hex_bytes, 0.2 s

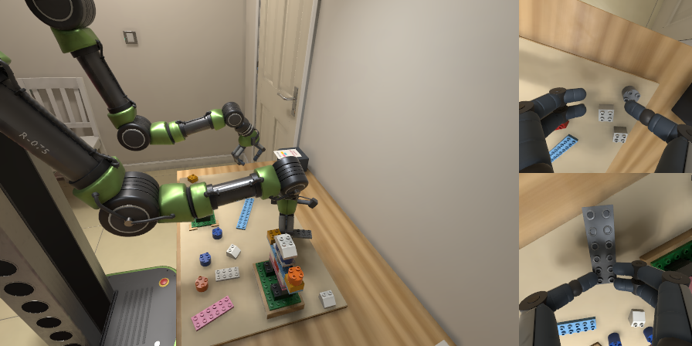R 104 544 506, 4 99 -15, -12 -14 -98, 18, tips 0 -18 129, 12 17 130, -12 17 130. L -24 527 884, 0 100 0, 88 0 48, 48, tips 0 33 129, 12 -32 131, -12 -32 130. Base. Camera 601, 3 55 84, 100 -5 0

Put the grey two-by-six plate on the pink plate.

75E7607CD7CF94C3C4F998008008008008008008008008008008008008008008009EC800800800800800800800800800800800800
